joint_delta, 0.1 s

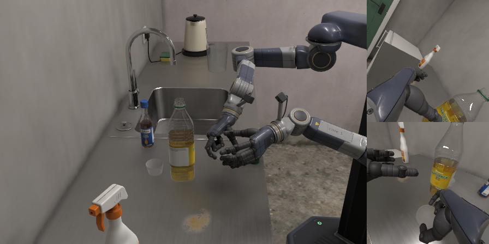R joints 55 82 -93 93 58 -46 78, 605 -189 46, 17 48 -86, 95 -32 1, 35, tips 16 12 114, 15 80 115, 6 45 63, -10 42 56, -22 42 51. L joints -3 54 -55 75 -22 -54 146, 675 -112 160, 66 -73 -17, -74 -67 0, 96, tips 15 12 123, 21 -106 124, 4 -106 125, -13 -107 122, -28 -104 102. Torso joints 557. Camera 1326 551 729, -53 -70 -47, -79 62 -4

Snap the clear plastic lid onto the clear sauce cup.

R545502505517459466566485t500507499i501494499m500500500r499499501l500500500 L431538502415498531533500t500499500i501500500m500500500r500501500l500500501
